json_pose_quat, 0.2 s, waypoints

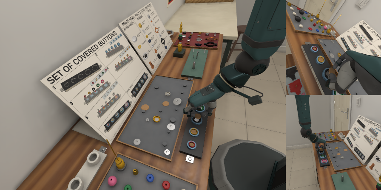R 366 298 36, 3 2 -100, 74 67 3, 9, tips 18 30 107, 18 63 108, 6 44 66. Camera 253 643 474, 55 -49 -68, -74 -67 -12
{"arm": {"position": [0.366, 0.298, 0.036], "rotation": [0.007, 0.406, 0.914, 0.016], "gripper": 0.009, "thumb": [0.018, 0.030, 0.107], "index": [0.018, 0.063, 0.108], "middle": [0.006, 0.044, 0.066]}}

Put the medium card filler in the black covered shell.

{"arm": {"position": [0.367, 0.296, 0.022], "rotation": [0.007, 0.407, 0.913, 0.016], "gripper": 0.006, "thumb": [0.017, 0.032, 0.106], "index": [0.019, 0.060, 0.106]}}
